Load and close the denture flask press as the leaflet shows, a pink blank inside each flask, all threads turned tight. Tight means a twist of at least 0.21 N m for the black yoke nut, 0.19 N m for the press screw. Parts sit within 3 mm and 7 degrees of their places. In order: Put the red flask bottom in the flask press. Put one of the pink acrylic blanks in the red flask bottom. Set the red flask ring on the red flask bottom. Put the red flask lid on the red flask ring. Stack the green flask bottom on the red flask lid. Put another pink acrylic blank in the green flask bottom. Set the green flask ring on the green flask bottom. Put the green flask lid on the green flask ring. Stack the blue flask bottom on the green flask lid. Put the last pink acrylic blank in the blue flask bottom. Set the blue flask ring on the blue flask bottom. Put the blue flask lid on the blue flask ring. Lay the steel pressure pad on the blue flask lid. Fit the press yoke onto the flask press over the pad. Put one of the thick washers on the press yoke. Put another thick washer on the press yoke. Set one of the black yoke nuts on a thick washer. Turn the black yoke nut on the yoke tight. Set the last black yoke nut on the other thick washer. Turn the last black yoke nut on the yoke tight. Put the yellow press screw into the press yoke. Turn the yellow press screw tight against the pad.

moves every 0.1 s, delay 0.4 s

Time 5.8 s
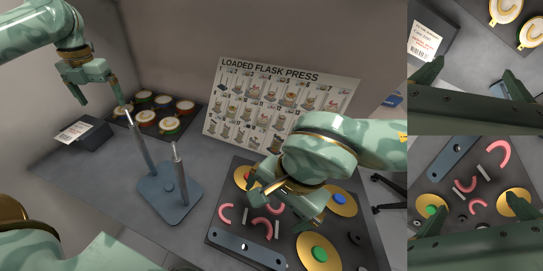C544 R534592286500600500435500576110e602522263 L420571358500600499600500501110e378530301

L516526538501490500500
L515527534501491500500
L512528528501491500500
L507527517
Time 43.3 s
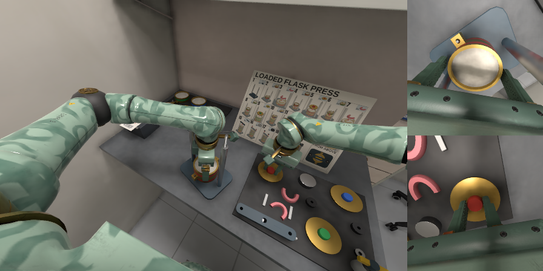C544 R559623330500600500421500561029e595538273 L499616329500600501496501400101e427551332

R475489458499488500500 L500458502
R478491463499489500500 L501472509500503500500
R483492470499491501500 L502488519500507500500
R490495481499494501500 L504503530500510500500
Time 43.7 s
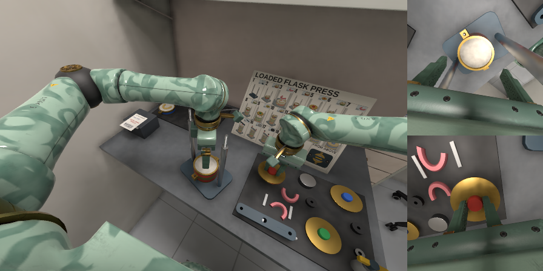C544 R553615320500600500414500552029e599531270 L499594330500600500496500400101e427537333

R495497492 L505515539500511500500
R499499498 L504525542500508500500
L501534539500502500500e510530501
R500499499 L500540534501495500500
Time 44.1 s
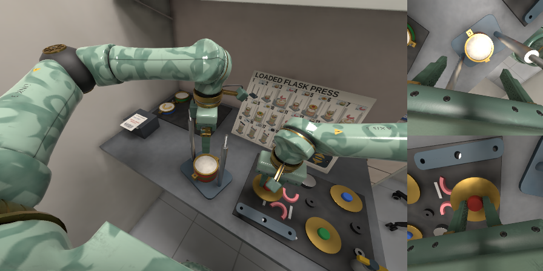C544 R545612306500600500408500538029e601528269 L500585336500600500489500401101e428534333

L499543530502490500500
L498539525501489500500
L498531520501491500500
L499520512501494500500
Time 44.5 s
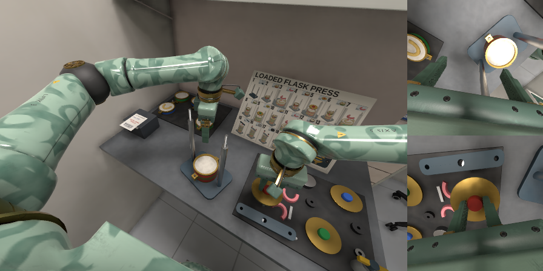C544 R544612305500600499407500537029e601528268 L502596352500600499481499402101e432545333

L500509505
hold
hold
hold
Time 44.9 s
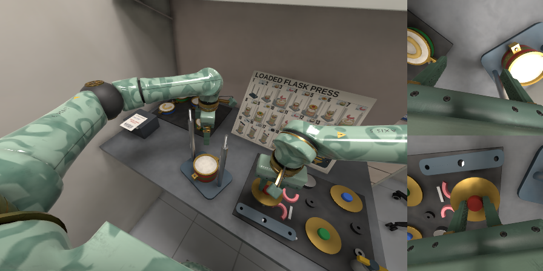C544 R544612305500600499407500537029e601528268 L501611362500600499495499400101e435553333

hold
hold
R499499499
hold
hold
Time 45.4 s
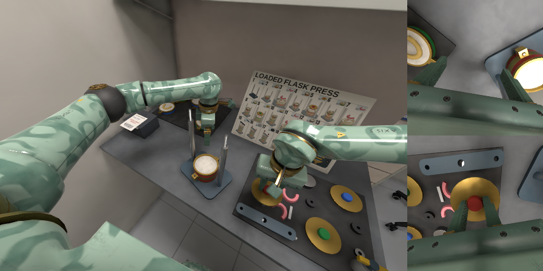C544 R544612305500600499407500537029e601528268 L501613363500600500496500400101e435553333

hold
B501501499
B506503497
B511506494
B516509492
B518511490
B519511490
B516510491
